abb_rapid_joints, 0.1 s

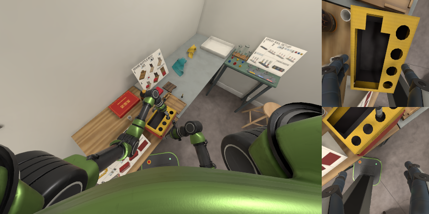R joints -5 -33 133 42 -93 84, 275 -125 1005, 19 5 -98, 21 -98 -1, 126, tips 0 -75 145, 12 73 147, -12 74 147. L joints -27 17 78 40 -101 86, 472 -60 959, -2 1 -100, -61 -80 0, 121, tips 0 69 146, 12 -68 147, -12 -69 147. Torso joints 796. Base. Camera 95 -9 1783, 47 -6 -88, -13 -99 0
T_ROB_R: MoveAbsJ [-5.4,-33.4,133.1,41.5,-93.3,84.0], vmax, fine, tool0;
T_ROB_R: g_MoveTo 126.1;
T_ROB_R: Set_thumb [0.0,-75.1,145.4];
T_ROB_R: Set_index [11.5,73.5,146.9];
T_ROB_R: Set_middle [-11.5,73.5,146.6];
T_ROB_L: MoveAbsJ [-27.3,17.3,77.6,40.2,-100.8,86.1], vmax, fine, tool0;
T_ROB_L: g_MoveTo 121.0;
T_ROB_L: Set_thumb [0.0,69.2,146.3];
T_ROB_L: Set_index [11.5,-68.5,147.3];
T_ROB_L: Set_middle [-11.5,-69.2,147.5];
Set_torso [795.5];
Set_base [0.0,0.0,0.0];

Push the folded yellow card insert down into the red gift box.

T_ROB_R: MoveAbsJ [-5.6,-33.3,133.0,41.4,-93.3,84.2], vmax, fine, tool0;
T_ROB_R: Set_thumb [0.0,-74.2,145.6];
T_ROB_R: Set_index [11.5,73.4,147.0];
T_ROB_R: Set_middle [-11.5,73.4,146.5];
T_ROB_L: MoveAbsJ [-28.1,15.6,79.7,39.9,-102.7,83.2], vmax, fine, tool0;
T_ROB_L: g_MoveTo 123.0;
T_ROB_L: Set_thumb [0.0,70.7,145.8];
T_ROB_L: Set_index [11.5,-70.3,146.5];
T_ROB_L: Set_middle [-11.5,-69.9,146.7];
Set_base [0.0,-0.1,0.0];
